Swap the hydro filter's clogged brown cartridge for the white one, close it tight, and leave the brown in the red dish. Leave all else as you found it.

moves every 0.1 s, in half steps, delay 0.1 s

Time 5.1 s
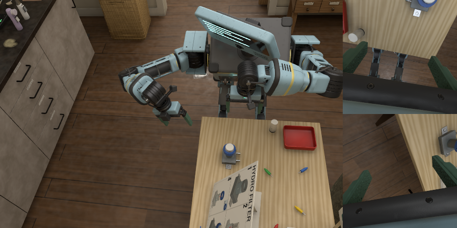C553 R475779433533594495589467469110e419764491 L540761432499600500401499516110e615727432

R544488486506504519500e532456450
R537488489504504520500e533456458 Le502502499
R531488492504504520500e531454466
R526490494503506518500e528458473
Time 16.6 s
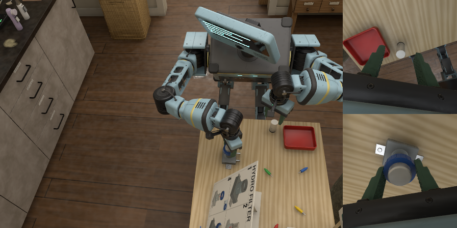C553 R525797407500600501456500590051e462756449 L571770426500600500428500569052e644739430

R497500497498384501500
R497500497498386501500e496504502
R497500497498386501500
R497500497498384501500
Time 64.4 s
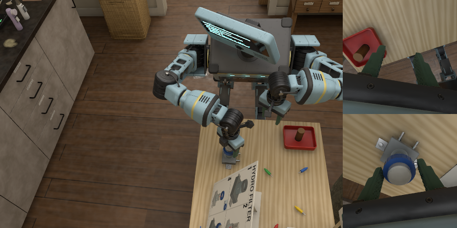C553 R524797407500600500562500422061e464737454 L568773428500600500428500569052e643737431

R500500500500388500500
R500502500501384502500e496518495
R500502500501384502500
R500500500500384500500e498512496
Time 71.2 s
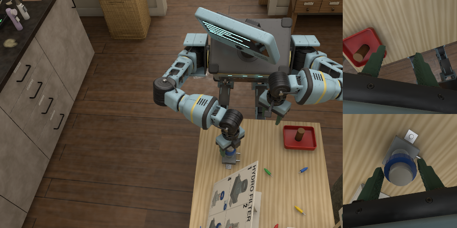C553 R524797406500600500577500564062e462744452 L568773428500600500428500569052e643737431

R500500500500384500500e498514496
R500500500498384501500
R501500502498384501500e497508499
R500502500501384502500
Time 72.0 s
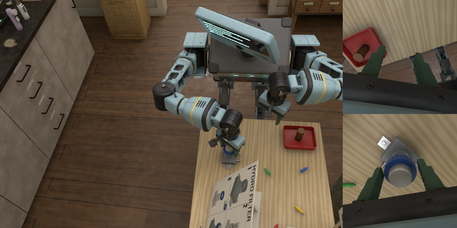C553 R524798407500600500423500564062e462750451 L568773428500600500428500569052e643737431

R500500500500384500500e501508497
R500500500498384501500
R500500500498384501500
R500500500500400500500e501508497
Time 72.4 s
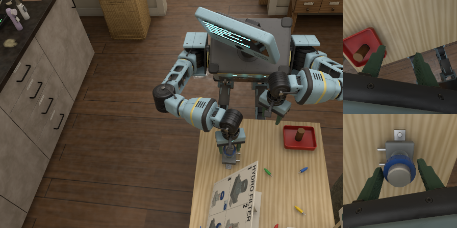C553 R524797407500600500402500481062e462753450 L568773428500600500428500569052e643737431

R500500500500430500500
R500498500500460500500
R500500500500484500500
R500500500500496500500
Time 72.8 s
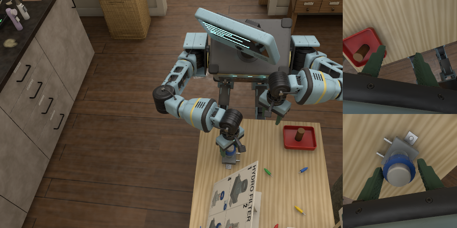C553 R524797407500600500420500439062e462754450 L568773428500600500428500569052e643738431

hold
R500500500
R500500500500500500475
hold
hold
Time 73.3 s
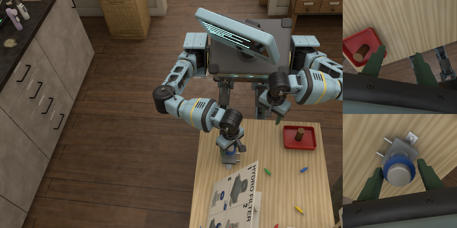C553 R524797407500600500421500439061e462755450 L568773428500600500428500569052e643738431

hold
hold
hold
R497500499500520500500
R497500499500552500500e499490503
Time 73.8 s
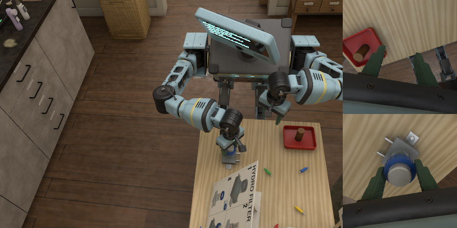C553 R524797407500600500421500439051e462755450 L568773428500600500428500569052e643738431

R497500499500582500500
R497500499500604500500
R499500498500614500500e501488502
R499500498500618500500
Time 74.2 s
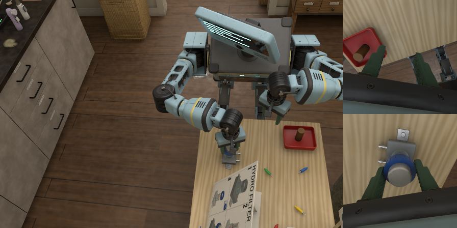C553 R524798407500600500401500490051e462753450 L568773428500600500428500569052e643737431

R499500498500618500500
R499500498500618500500e497488503
R499500498499618498500
R499500498499618498500e498486505
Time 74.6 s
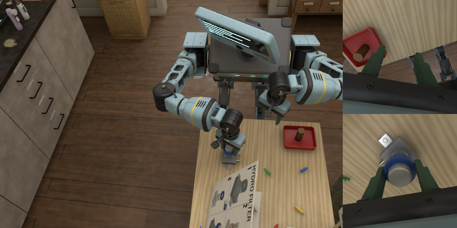C553 R524798407500600500428500570051e462751450 L568773428500600500428500569052e643737431

R499500498499618498500
R499500498500616500500e502484504
R499500498500616500500
R499500498497618499500
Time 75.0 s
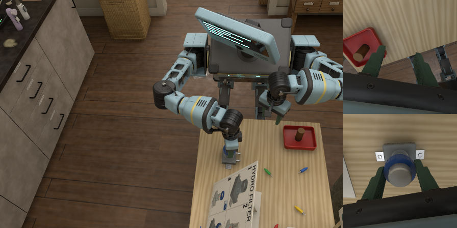C553 R524798407500600500508500600051e462748451 L568773428500600500428500569052e643737431

R499500498499618498500e500484504
R499500498500616500500
R499500498500616500500e500482506
R499500498500616500500
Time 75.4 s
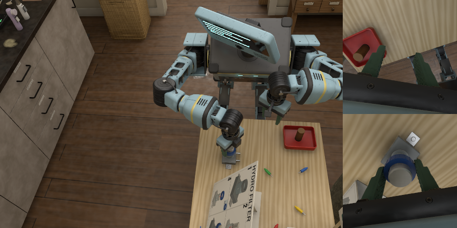C553 R524798407500600500582500557051e462745452 L568773428500600500428500569052e643737431

R499500498500616500500e502482506
R499500498499616498500
R499502498500616500500e504482505
R499500498500618500500
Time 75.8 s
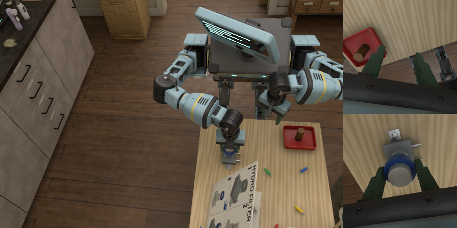C553 R524798407500600500596500473051e463741453 L568773428500600500428500569052e643737431

R499502498497602499500e503478507
R499502498498574501500
R502500499500546500500
hold
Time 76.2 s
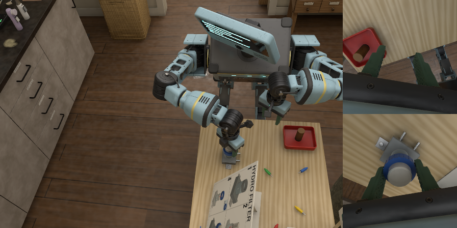C553 R524798407499600500557500418052e464737454 L568773428500600500428500569052e643737431

hold
hold
R500500500499504498518
hold
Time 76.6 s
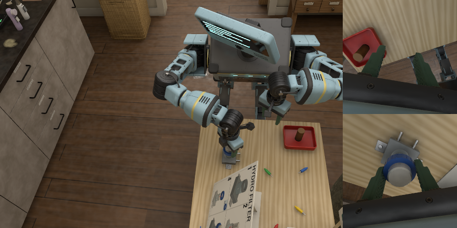C553 R524798407500600500549500413052e464737454 L568773428500600500428500569052e643737431

hold
hold
R500488500
R500466500
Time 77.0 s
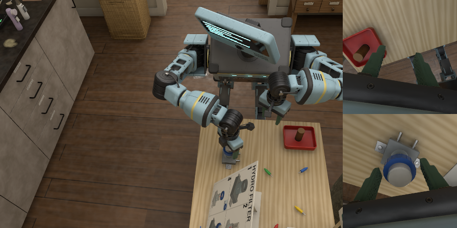C553 R524798407500600500548500412070e464737454 L568773428500600500428500569052e643737431

R499440503
R495420504
R480414515e493460525
R459424527e469474530
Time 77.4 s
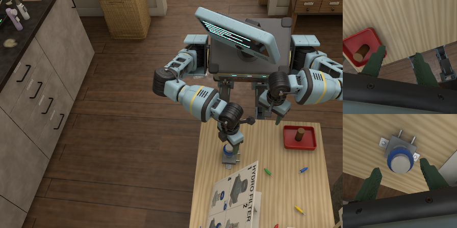C553 R524786407500600500548499412070e464733456 L568773428500600500428500569052e643737431

R444436538e450494531
R435448542
R439458540501500502500
R453470532
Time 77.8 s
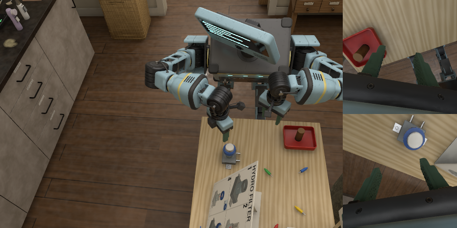C553 R513771414501600499548499412070e454729463 L568773428500600500428500569052e643737431

R471482518
R488492507
hold
hold
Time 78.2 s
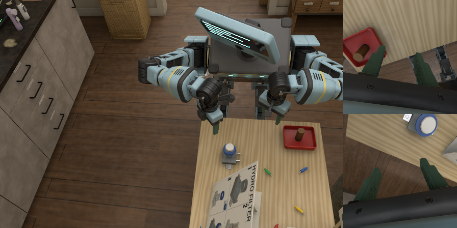C553 R505767419500600500548500412070e449728468 L568773428500600500428500569052e643737431

hold
hold
hold
hold
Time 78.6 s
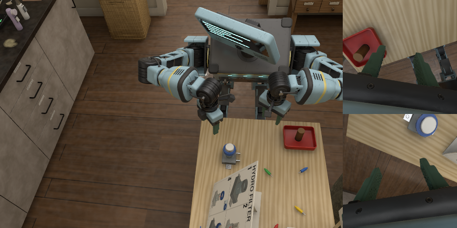C553 R505767419500600500548500412070e449728468 L568773428500600500428500569052e643737431

hold
hold
hold
hold
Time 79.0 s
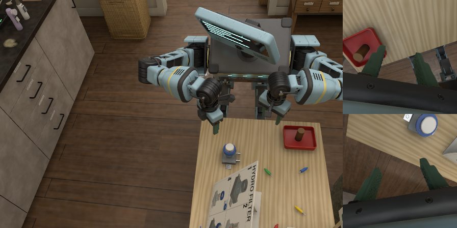C553 R506767419500600500548500412070e449728468 L568773428500600500428500569052e643737431

done
